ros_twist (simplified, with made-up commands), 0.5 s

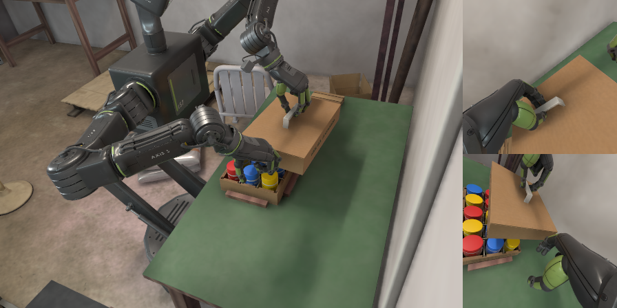R 450 -253 179, 0 1 -100, 66 75 1, 55, tips 15 11 124, 24 82 126, 6 82 125, -10 40 66, -22 39 60. L 463 -19 218, 0 0 -100, -100 0 0, 10, tips 14 -35 124, 24 -59 125, 5 -61 126, -10 -43 56, -22 -42 51. Base. Camera 750 -857 821, -39 65 -65, 89 44 -10

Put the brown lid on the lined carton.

right_twist: {linear: {x: 0.005, y: -0.184, z: 0.021}, angular: {x: 0.01, y: 0.01, z: 0.04}}
right_gripper: {position: 0.055}
right_thumb: {thumb_x: 0.000, thumb_y: 0.000, thumb_z: 0.000}
right_index: {index_x: 0.000, index_y: 0.000, index_z: 0.000}
right_middle: {middle_x: 0.000, middle_y: 0.000, middle_z: 0.000}
right_ring: {ring_x: 0.000, ring_y: 0.000, ring_z: 0.000}
right_little: {little_x: 0.000, little_y: 0.000, little_z: 0.000}
left_twist: {linear: {x: -0.140, y: -0.042, z: -0.082}, angular: {x: 0.00, y: -0.02, z: 0.02}}
left_gripper: {position: 0.000}
left_thumb: {thumb_x: 0.001, thumb_y: 0.002, thumb_z: 0.001}
left_index: {index_x: 0.001, index_y: -0.003, index_z: 0.002}
left_middle: {middle_x: 0.000, middle_y: 0.006, middle_z: -0.004}
left_ring: {ring_x: 0.000, ring_y: 0.000, ring_z: 0.000}
left_little: {little_x: 0.000, little_y: 0.000, little_z: 0.000}
cmd_vel: {linear: {x: 0.000, y: 0.000}, angular: {z: 0.000}}
